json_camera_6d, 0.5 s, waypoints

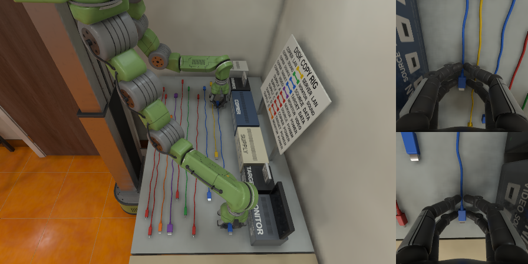R 121 339 839, -2 62 79, 100 1 2, 3, tips 18 -8 146, 18 10 146, -18 15 147, -18 -16 147. L 113 -158 1244, -3 65 76, -100 -1 -3, 0, tips 18 9 147, 18 -6 147, -18 -15 147, -18 16 147. Base. Camera 1677, 2 -63 -77
{"right": {"position": [0.121, 0.339, 0.839], "rotation": [-0.010, -0.788, 0.616, 1.000, 0.005, 0.023], "gripper": 0.003, "thumb": [0.018, -0.008, 0.146], "index": [0.018, 0.010, 0.146], "middle": [-0.018, 0.015, 0.147], "ring": [-0.018, -0.016, 0.147]}, "left": {"position": [0.113, -0.158, 1.244], "rotation": [0.009, 0.758, -0.653, -1.000, -0.011, -0.027], "gripper": 0.000, "thumb": [0.018, 0.009, 0.147], "index": [0.018, -0.006, 0.147], "middle": [-0.018, -0.015, 0.147], "ring": [-0.018, 0.016, 0.147]}, "base": [0.000, 0.000, 0.000]}

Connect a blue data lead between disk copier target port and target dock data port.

{"right": {"position": [0.122, 0.310, 0.821], "rotation": [-0.010, -0.788, 0.615, 1.000, 0.005, 0.023], "gripper": 0.000, "thumb": [0.018, -0.001, 0.147], "index": [0.018, 0.004, 0.146], "middle": [-0.018, 0.014, 0.146], "ring": [-0.018, -0.015, 0.146]}, "left": {"position": [0.114, -0.168, 1.212], "rotation": [0.007, 0.757, -0.653, -1.000, -0.012, -0.025], "gripper": 0.000, "thumb": [0.018, -0.009, 0.139], "index": [0.018, 0.016, 0.135], "middle": [-0.018, 0.006, 0.137], "ring": [-0.018, -0.004, 0.138]}, "base": [0.000, 0.000, 0.000]}
